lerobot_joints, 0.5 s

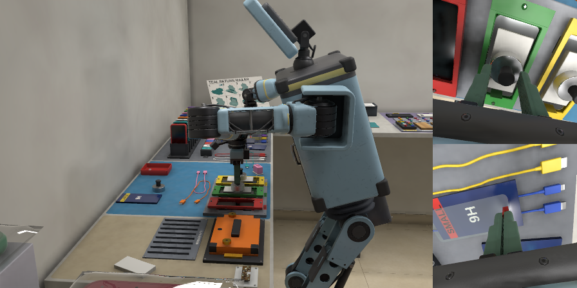R joints 98 90 -101 56 -77 72 -127, 295 -781 903, 1 0 -100, -100 -1 -1, 1. L joints 108 13 -104 122 -97 78 -67, 300 7 926, 0 0 -100, 6 -100 0, 37. Torso joints 470. Base. Camera 170 1534 1486, 13 -95 -27, -99 -13 -2
{"right_j1.pos": 97.6, "right_j2.pos": 89.7, "right_j3.pos": -100.7, "right_j4.pos": 55.8, "right_j5.pos": -77.3, "right_j6.pos": 71.9, "right_j7.pos": -126.6, "right_grip.pos": 1, "left_j1.pos": 108.3, "left_j2.pos": 13.4, "left_j3.pos": -104.3, "left_j4.pos": 121.8, "left_j5.pos": -97.3, "left_j6.pos": 77.5, "left_j7.pos": -67.4, "left_grip.pos": 34, "t1.pos": 469.6, "forward.pos": 0.0, "left.pos": 0.0, "turn_left.pos": 0.0}

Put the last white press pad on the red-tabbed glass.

{"right_j1.pos": 108.6, "right_j2.pos": 100.6, "right_j3.pos": -95.4, "right_j4.pos": 85.7, "right_j5.pos": -90.2, "right_j6.pos": 83.7, "right_j7.pos": -105.3, "right_grip.pos": 2, "left_j1.pos": 113.0, "left_j2.pos": 33.2, "left_j3.pos": -102.9, "left_j4.pos": 126.1, "left_j5.pos": -93.1, "left_j6.pos": 79.1, "left_j7.pos": -51.2, "left_grip.pos": 60, "t1.pos": 467.7, "forward.pos": 0.0, "left.pos": 0.0, "turn_left.pos": 0.0}
